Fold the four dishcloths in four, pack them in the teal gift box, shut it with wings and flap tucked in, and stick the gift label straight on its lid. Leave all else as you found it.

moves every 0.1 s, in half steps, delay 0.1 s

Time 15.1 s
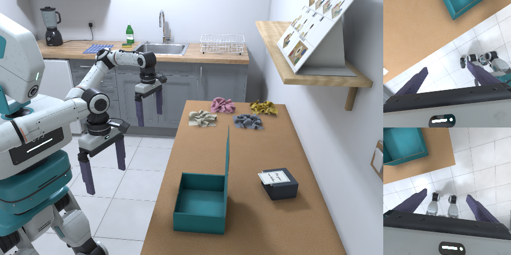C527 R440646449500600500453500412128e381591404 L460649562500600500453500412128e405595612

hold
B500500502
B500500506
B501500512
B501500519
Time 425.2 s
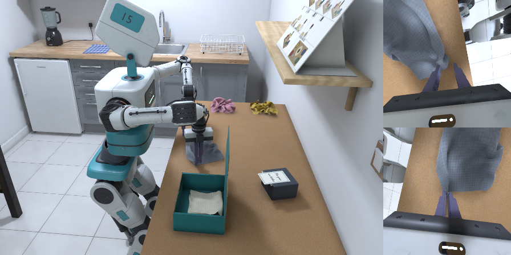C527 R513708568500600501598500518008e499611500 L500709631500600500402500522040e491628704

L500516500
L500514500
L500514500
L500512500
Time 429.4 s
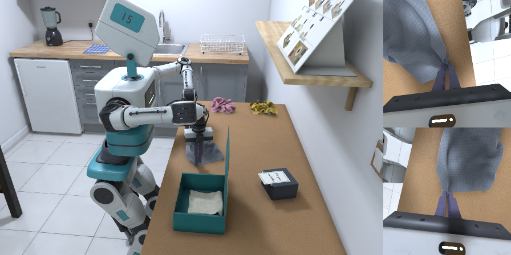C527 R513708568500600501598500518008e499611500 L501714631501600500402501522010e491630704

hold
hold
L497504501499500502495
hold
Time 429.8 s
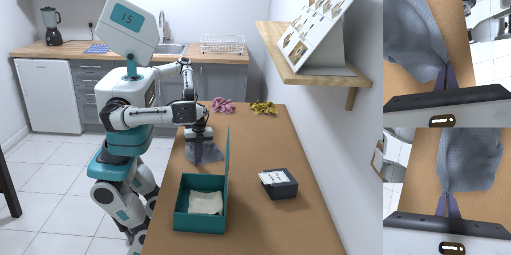C527 R513708568500600501598500518008e499611500 L501714631500600500402500522003e492630704

hold
L497504501502500501500
hold
L497502501
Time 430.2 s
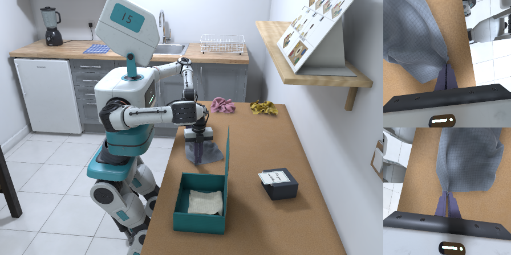C527 R513708568500600501598500518008e499611500 L501714631500600500402500522003e492630704

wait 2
L499502502
hold
R499496502500502500500 L500494500
R499490502 L500486500
R499484502500502500500 L504476498500498500500
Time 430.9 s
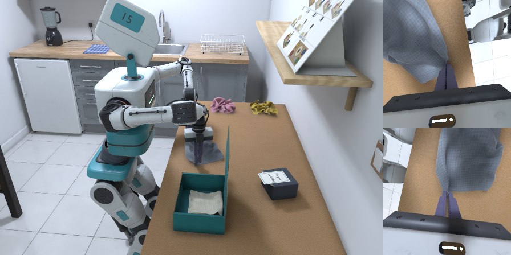C527 R513708568500600501599500517007e499611500 L501713631500600500402500522003e492630704

R499478502500504500500 L506468499500496500500
R499474502500504500500 L504462498500496500500
R497472501500504500500e492478502 L503460499500496500500
R496468500500504500500 L503458499e495476504
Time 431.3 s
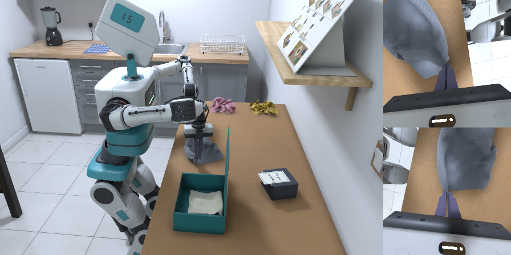C527 R513703568500600501599500515007e498609499 L502706631500600500402500519003e491627704

R493462500500504500500 L500456500500498500500e496470500
R491454499499504502500 L497450501500496500500
R490448501499504502500 L499446502
R487442502500506500500 L501442503500496500500
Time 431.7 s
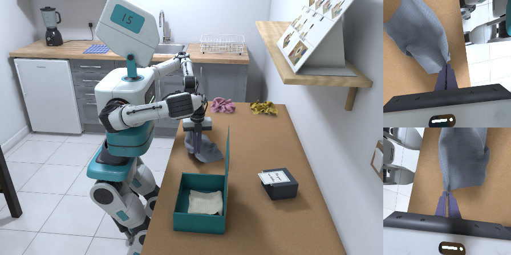C527 R511694568500600500599500511007e496603498 L502695631500600500401500517003e490621704

R483440501500506500500 L500440500
R483436501500506500500 L497438501502496501500
R483434501500506500500e480464497 L499438502
R481436500499506502500e479464499 L499438502500496500500
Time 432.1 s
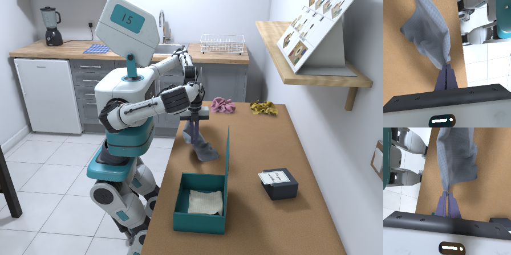C527 R508680568500600501600500507007e492597496 L502682631500600501401500514003e488616705

R480438502499506502500e480468497 L499440502
R480442502500506500500e480474497 L499444502
R483444501500504500500e480476497 L499448502499498502500
R481448500500504500500e482476498 L497452501
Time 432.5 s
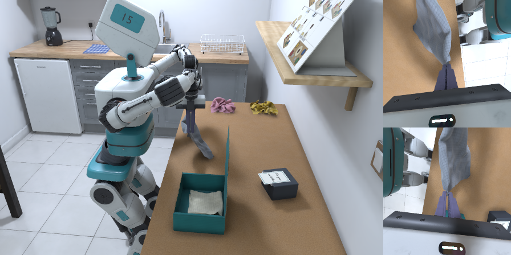C527 R503666569501600501600499502007e488590496 L502669631500600500401500513003e487611704

R481448500500506500500e482476498 L494454501502496501500
R478450501499506502500e481476500 L493452500
R477448503499506502500 L492452502
R476448501500506500500 L490452501500498500500
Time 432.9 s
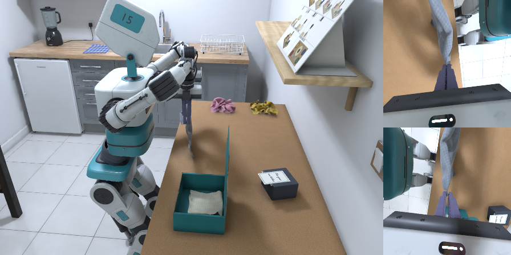C527 R499655569500600500600500498007e483585495 L500658632500600500401500511003e486606704

R476448501500506500500 L487454502
R478452501 L487456502500498500500
R478456501499504502500 L487460502
R481462500499504502500e482480503 L489466503500498500500
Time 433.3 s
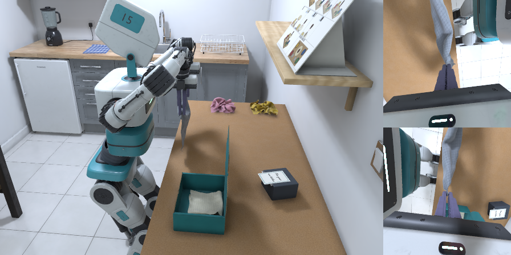C527 R494644569500600500600500495007e479580495 L497648632500600500400500509003e485603703

R483466501500504500500 L490472501
R486476501 L493478500
R493484500500502500500 L494484499e494488499
R497492501 L497492501
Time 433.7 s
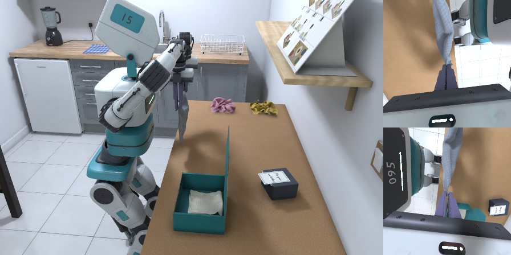C527 R490637569500600500600500492007e476577496 L495642632500600500400500509003e484600702

hold
hold
R500500500
hold
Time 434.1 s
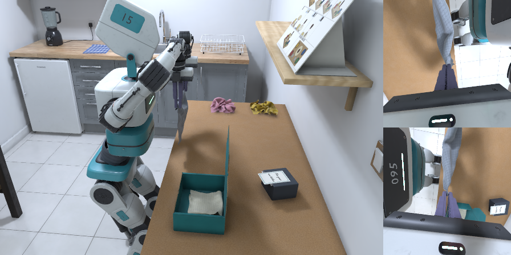C527 R490637569500600500600500491007e475576496 L495641632500600500400500509003e483599702

hold
hold
hold
hold
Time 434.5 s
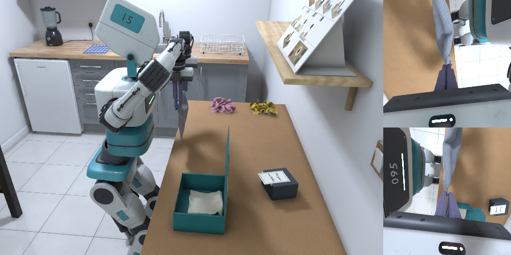C527 R490637569500600500600500491007e475576496 L495641632500600500400500509003e483599702

hold
hold
hold
hold
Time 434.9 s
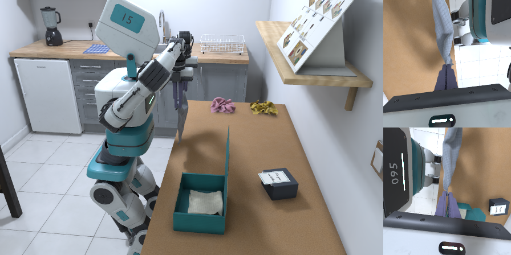C527 R490637569500600500600500491007e475576496 L495641632500600500400500509003e483599702

hold
hold
hold
hold
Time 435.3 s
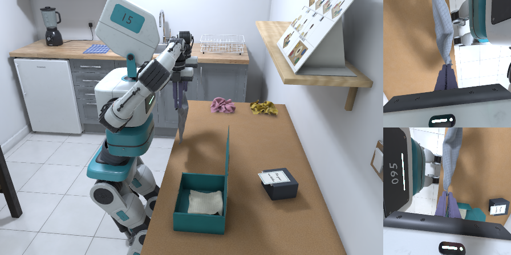C527 R490637569500600500600500491007e475576496 L495641632500600500400500509003e483599702

hold
hold
hold
hold
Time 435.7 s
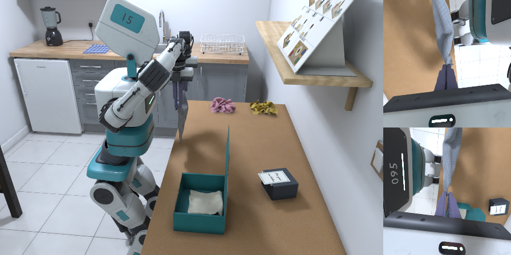C527 R490637569500600500600500491007e475576496 L495641632500600500400500509003e483599702

hold
hold
R500506500 L501514498
R502514501 L501530498
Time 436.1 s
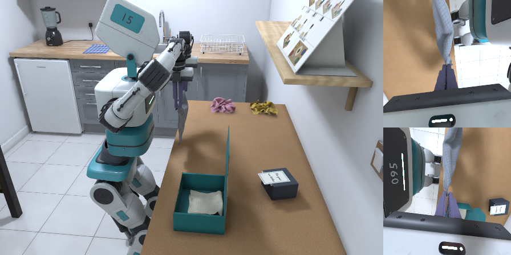C527 R490637569500600500600500491007e475576496 L495642632500600500400500509003e483599702

R502522501 L501542498
R502526501 L501548498
R504530500 L501552498
R506532501 L503554499
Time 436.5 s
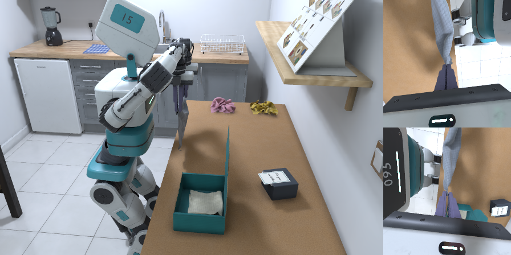C527 R491642569500600500600500492007e477578496 L495651632500600500400500509003e484602703

R504532500 L503550499
R504532500e506506499 L506546499e501514506
R510532499e506506499 L508540498e501510503
R517530499 L512536500
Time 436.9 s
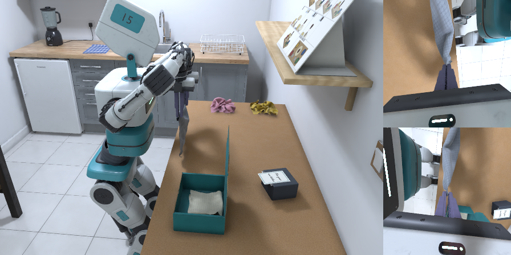C527 R492649570500600500600500491007e479580495 L497662632500600500400500509003e485607704

R524530499 L517532499
R530532497 L524530499
R535532496 L530528497
R540532496 L533528497
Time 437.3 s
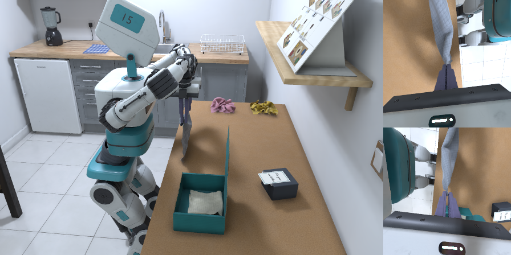C527 R497656569500600500600500491007e482583495 L501669631499600500400499509003e486610704

R542534497 L533528497
R543534498e516516505 L532528498
R544534497e514516504 L534528498
R545534495e517520503 L537528497
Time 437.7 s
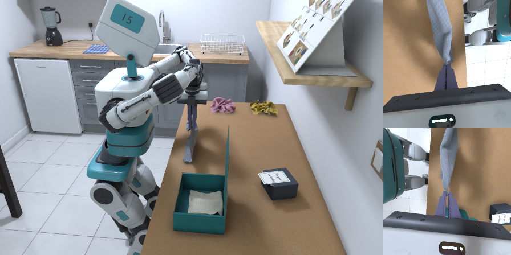C527 R507663568500600500600500492007e486588496 L508676631500600500400500509003e489613703

R547534496e518522504 L540528496
R550534495e519522507 L543528496
R551536496e518524509 L544528497
R554538496e518526509 L544526497
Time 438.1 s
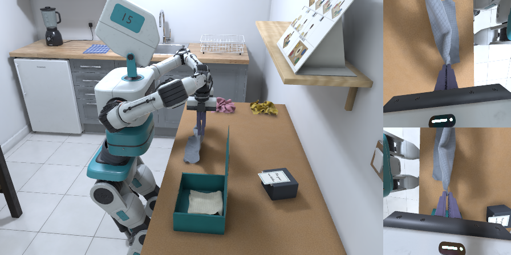C527 R517671567500600500600500491007e490592498 L517682630499600500400499509003e492615701

R554538496e519526511 L544526497
R554538496e519526511 L544528497
R554540496e519528514 L544530497
R553544495e519530514 L545532495
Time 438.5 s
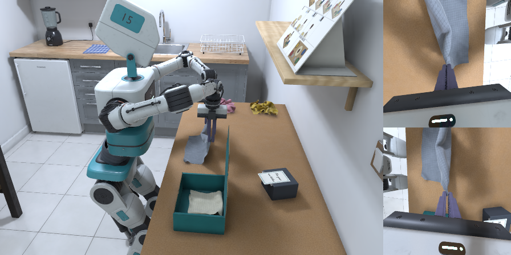C527 R529679567500600500600500492007e495598500 L527688629499600500400499509003e496618698

R554546496e518532516 L545532495
R556546497e519534519 L544532497
R554546496e518534520 L544532497
R554546496e517534522 L544532497
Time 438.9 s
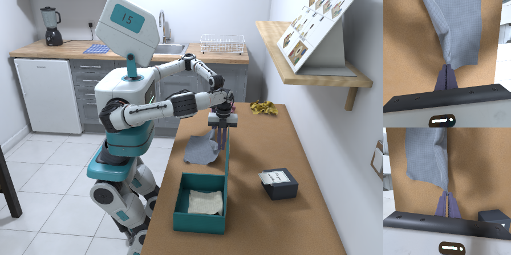C527 R541690566500600500600500492007e499606504 L537695628499600500400499509003e500621694

R554544496 L543532496
R553544495 L542532497
R551544496 L544534497
R553546495 L547534496
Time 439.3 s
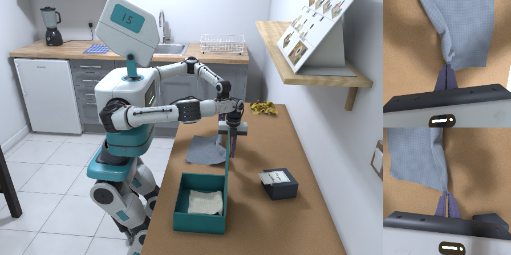C527 R553700564500600500600500491007e503614510 L546702628499600500400499509003e504624689

R553546495 L544534497
R551542496 L543532496e518512471
R540534499 L535526496e512504477
R529526499e504524528 L525518497e509506482
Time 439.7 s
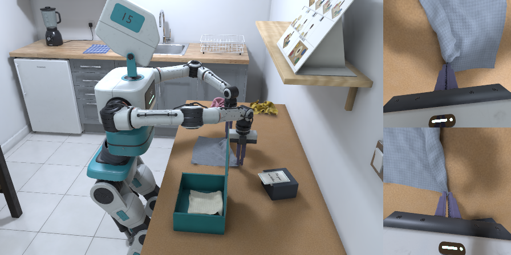C527 R564709564500600500600500492007e506624518 L556710627499600500400499509003e507628683

R515514498 L513508498
L504500500
hold
R500500500
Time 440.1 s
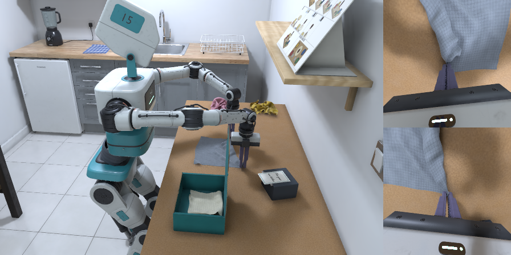C527 R567712563500600500600500492007e506627522 L558711626500600500400500509003e509629681

hold
L500500500
R503502499 L503502499
R507504500500500500505 L507504500500500500510
R510504499 L510504499
R512502500500500500517 L513502498500500500522
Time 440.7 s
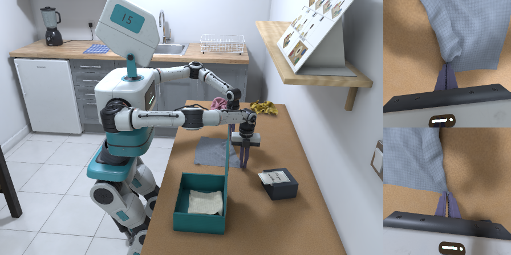C527 R568712563500600500600500491008e506628523 L559712626500600500400500509003e509629680

R514502499 L513500498
R513500498 L513500498
R510500499 L510500499
R509500501 L507500500
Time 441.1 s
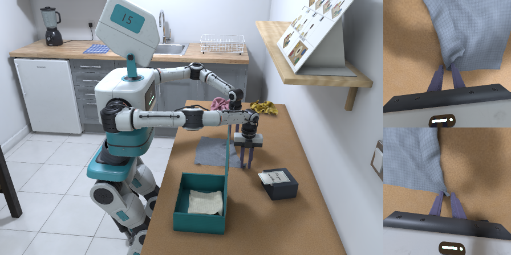C527 R570712563500600500600500491025e507630526 L562712626500600500400500509025e510630678

R506500501 L507500500
R504494500 L506494499
R506480499 L503480499
R506468499 L504466500
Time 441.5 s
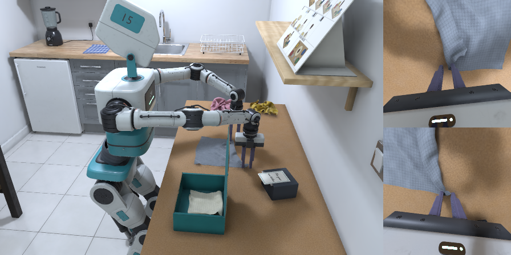C527 R572712563500600500600500491025e506630528 L563712626500600500400500509025e510630677

R503460499 L503460499
R497460501500500500503 L497462501
R488468500 L490468501
R474476500500500500504 L480476502500500500504
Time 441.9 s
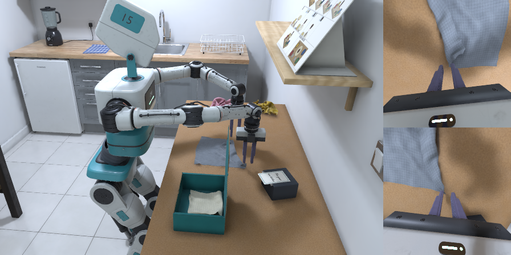C527 R572704563500600500600500491025e506626527 L563704626500600500400500509025e510627678

R460478504e493460454 L469478505
R445480506e491458450 L457478504500498500505
R435482507e489462449 L447480505e481482531
R429484505501500503504e485466451 L445486506501500503508
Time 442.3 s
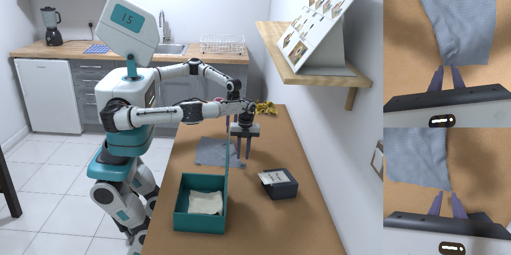C527 R564699564501600500600499491029e505619518 L557699627501600500400501508025e507624683

R428486507e484468457 L442486507
R428490507e484472462 L442490507
R432492508 L447492505500500500500
R435496507499500502503 L450498505
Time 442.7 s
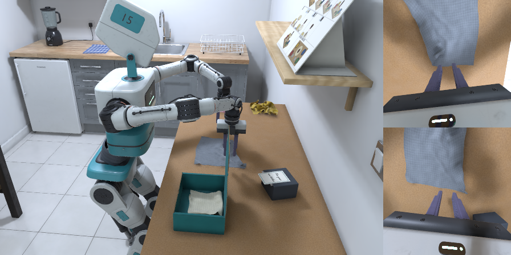C527 R548696565501600500600499491033e502611508 L544696628500600500400500508033e503622690

R439500507 L453502504
R442504507 L456504503499500502504
R440506506502500501500e491486485 L453506504
R439508507e491484488 L453508504
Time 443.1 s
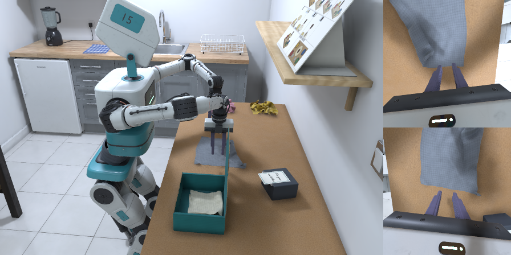C527 R535696567501600500600499491036e500608503 L534696629500600500400500508033e499622695

R439508507e494490491 L453508504
R439510507499500502503e494492494 L453510504
R442510507e495490497 L456510503
R449510506499500502504 L460510504
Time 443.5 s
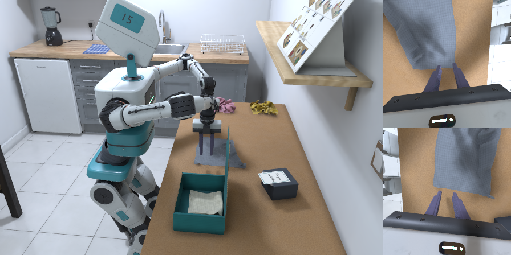C527 R521698568501600500600499491036e498605501 L523697630500600500400500508037e495623699

R455510505 L466510502
R463510503502500501505 L473510502500500500503
R473506502 L480508502
R483504504 L487504502
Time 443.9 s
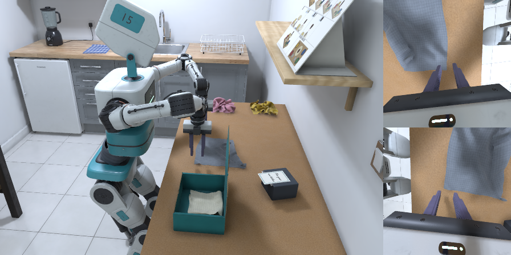C527 R511700569500600500600500491041e497604501 L516700630500600500400500508037e493624702

R493502503 L494502501
hold
hold
hold
hold
